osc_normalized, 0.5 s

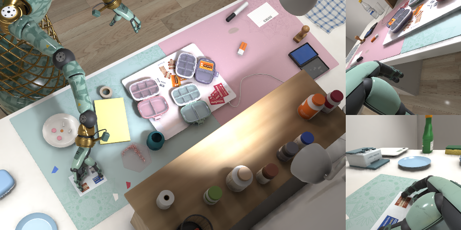R 442 -629 9, 58 -50 -64, -64 -77 2, 42, tips 19 2 105, 16 77 106, 5 37 56. L 427 -17 23, 0 0 -100, -100 0 0, 81, tips 13 10 103, 18 -89 104, 3 -89 105. Camera 534 -1010 1363, 9 44 -89, 97 15 17

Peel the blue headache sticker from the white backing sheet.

[-0.041, 0.048, 0.001, -0.001, -0.005, -0.078, 0.33, 0.000, 0.000, 0.000, 0.000, 0.000, 0.000, 0.000, 0.007, -0.012, 0.000, -0.004, 0.001, 0.000, 0.000, 0.000, -1.00, 0.000, 0.000, 0.000, 0.000, 0.000, 0.000, 0.000, 0.000, 0.000]
